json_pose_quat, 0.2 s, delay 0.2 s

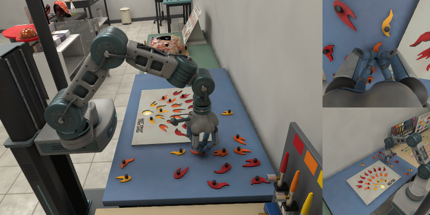R 538 -151 33, 0 0 -100, 53 85 0, 6, tips 0 -13 157, 11 0 157, 0 12 157, -14 0 157. Base. Camera 459 -831 642, -7 84 -53, 100 2 -9
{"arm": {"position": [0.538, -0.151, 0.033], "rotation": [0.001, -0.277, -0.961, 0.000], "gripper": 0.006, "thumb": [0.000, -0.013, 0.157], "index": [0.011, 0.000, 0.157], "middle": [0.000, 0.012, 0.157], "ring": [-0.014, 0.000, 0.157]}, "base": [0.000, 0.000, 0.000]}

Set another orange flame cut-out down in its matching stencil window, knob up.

{"arm": {"position": [0.518, -0.117, 0.060], "rotation": [0.000, -0.077, -0.997, 0.000], "gripper": 0.000, "thumb": [0.000, -0.002, 0.151], "index": [-0.005, 0.000, 0.148], "middle": [0.000, -0.002, 0.148], "ring": [0.002, 0.000, 0.148]}}
